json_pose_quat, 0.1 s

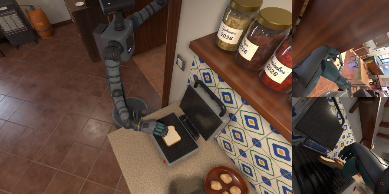R 489 -481 99, 81 6 -59, 59 5 81, 38, tips 15 20 125, 21 74 125, 4 72 125, -12 73 122, -28 74 110. L 314 107 629, -38 -91 -16, -89 32 31, 96, tips 15 12 123, 21 -106 124, 4 -106 125, -13 -107 122, -28 -104 102. Camera 550 -922 1071, -20 55 -81, 95 30 -3
{"right": {"position": [0.489, -0.481, 0.099], "rotation": [0.312, 0.604, 0.655, 0.330], "gripper": 0.038, "thumb": [0.015, 0.020, 0.125], "index": [0.021, 0.074, 0.125], "middle": [0.004, 0.072, 0.125], "ring": [-0.012, 0.073, 0.122], "little": [-0.028, 0.074, 0.110]}, "left": {"position": [0.314, 0.107, 0.629], "rotation": [0.589, 0.519, -0.559, 0.267], "gripper": 0.096, "thumb": [0.015, 0.012, 0.123], "index": [0.021, -0.106, 0.124], "middle": [0.004, -0.106, 0.125], "ring": [-0.013, -0.107, 0.122], "little": [-0.028, -0.104, 0.102]}}

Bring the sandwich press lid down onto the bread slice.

{"right": {"position": [0.476, -0.482, 0.105], "rotation": [0.311, 0.604, 0.655, 0.330], "gripper": 0.040, "thumb": [0.015, 0.019, 0.125], "middle": [0.004, 0.075, 0.125], "ring": [-0.012, 0.075, 0.122], "little": [-0.027, 0.076, 0.109]}}
